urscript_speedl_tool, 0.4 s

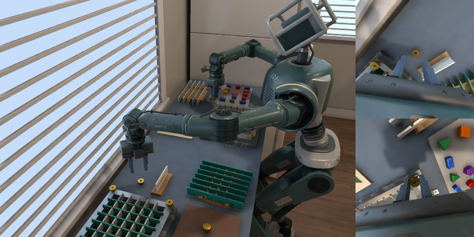R 189 720 1448, 0 100 0, 57 0 82, 23. L -154 720 864, 0 100 0, 95 0 30, 40. Base. Camera 799, -1 51 86, 100 1 0

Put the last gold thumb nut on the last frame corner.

speedl(in_tool([-0.039, 0.003, 0.009, 0.00, 0.01, -1.27]), a=5) # right
rq_move(230) # right
speedl(in_tool([0.000, 0.000, 0.000, 0.00, 0.00, 0.00]), a=5) # left
rq_move(162) # left
set_base([0.000, 0.000, 0.000])
